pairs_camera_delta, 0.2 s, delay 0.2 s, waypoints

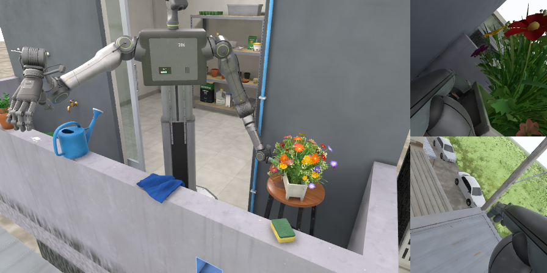R -619 -55 1047, 0 90 44, 8 44 -90, 114, tips 17 -44 126, 25 154 125, 5 155 126, -15 155 122, -37 150 98. L 506 213 1593, 10 51 -85, -100 5 -9, 92, tips 19 5 148, 24 -112 151, 5 -97 149, -15 -100 145, -33 -106 130. Camera 1665, 0 -90 -44

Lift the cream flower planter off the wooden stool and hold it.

R: position x=+0 y=+0 z=+0 rotation rx=-0.1 ry=+0.0 rz=+0.0 thumb thumb_x=+0 thumb_y=+1 thumb_z=-1 index index_x=+0 index_y=+0 index_z=+0 middle middle_x=+0 middle_y=+0 middle_z=+0 ring ring_x=+0 ring_y=+0 ring_z=+0 little little_x=+0 little_y=+0 little_z=+0 | L: position x=+0 y=-9 z=-4 rotation rx=+0.0 ry=-0.5 rz=-0.1 grip=-15 thumb thumb_x=-1 thumb_y=-44 thumb_z=-1 index index_x=+0 index_y=+14 index_z=+2 middle middle_x=+0 middle_y=+17 middle_z=-4 ring ring_x=+0 ring_y=-4 ring_z=+0 little little_x=+0 little_y=+5 little_z=+2
